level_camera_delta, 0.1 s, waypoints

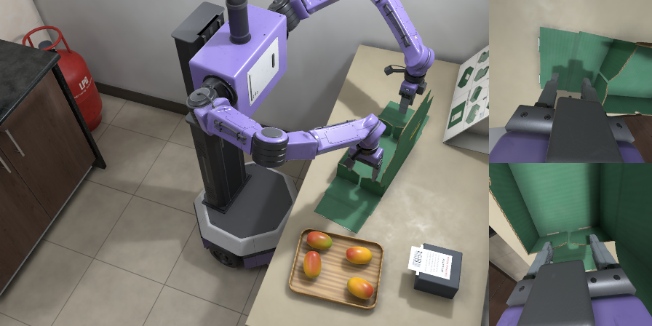R 289 1365 984, 2 100 0, 82 -2 -57, 73. L 480 1364 1265, -4 100 -8, -57 -9 -82, 46. Base. Camera 2251, -6 79 60, 100 7 0

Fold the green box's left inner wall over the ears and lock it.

R499510499500500501501 L511497514500500501500 B500500500
